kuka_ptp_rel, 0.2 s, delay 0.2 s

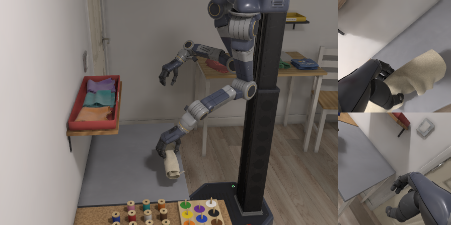R joints 45 -21 -4 114 44 -75 -72, 345 -243 203, 19 8 -98, 89 41 20, 39, tips 15 20 124, 24 74 125, 6 74 125, -10 41 66, -22 39 59. L joints 53 -9 -16 92 25 -54 -48, 393 326 106, 2 0 -100, -100 0 -2, 36, tips 16 -22 124, 21 -74 125, 4 -72 125, -12 -70 122, -27 -70 110. Torso joints 760. Base. Camera 515 1616 942, -8 -89 -44, -100 9 0

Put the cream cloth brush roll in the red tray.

R: GRIP(39.4)
L: PTP_REL {A1 -0.53, A2 0.05, A3 -0.64, A4 1.72, A5 -1.19, A6 -1.17, A7 2.09}
L: GRIP(21.2)
